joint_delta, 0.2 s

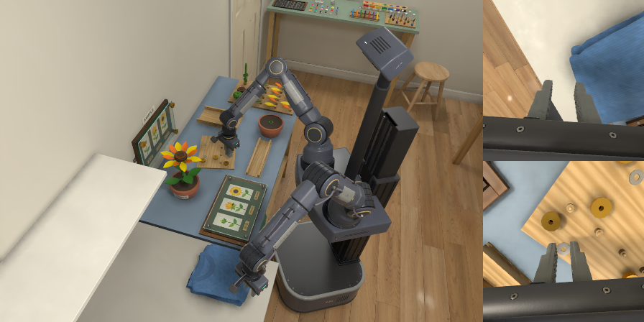R joints 42 38 32 101 -52 52 -11, 451 -345 55, 0 0 -100, 50 -86 0, 16. L joints -5 41 -39 78 8 59 2, 522 398 131, 1 0 -100, 50 -86 0, 28. Torso joints 498. Base. Camera 697 913 1335, -17 -67 -72, -98 22 2

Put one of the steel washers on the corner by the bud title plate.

R454483512518513521549495 L500501500499500500500500 B500500500
